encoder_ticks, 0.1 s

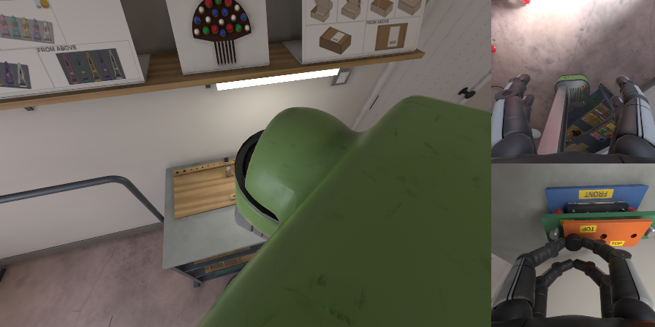R joints 88 25 19 59 156 102 38, 134 -795 960, 14 -31 -94, 92 39 0, 21, tips 18 -17 147, 18 20 147, -18 6 142, -18 -6 142. L joints 95 -28 89 55 66 -155 146, 47 570 1059, 0 0 -100, 100 -9 0, 126, tips 18 74 147, 18 -74 147, -18 -74 147, -18 74 147. Torso joints 826. Base. Head -60 52. Camera 68 -67 1666, 31 -54 -78, -87 -50 0
3048,2333,2263,2721,3818,3208,2479,21,18,-17,147,18,20,147,-18,6,142,-18,-6,142,3129,1726,3058,2671,2802,280,3711,126,18,74,147,18,-74,147,-18,-74,147,-18,74,147,826,0,0,2048,1364,2635

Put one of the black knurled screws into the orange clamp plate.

3048,2333,2262,2720,3819,3208,2478,26,18,-21,147,18,23,147,-18,10,142,-18,-10,143,3129,1726,3059,2671,2802,280,3711,126,18,74,147,18,-74,147,-18,-74,147,-18,74,147,826,0,0,2048,1363,2635
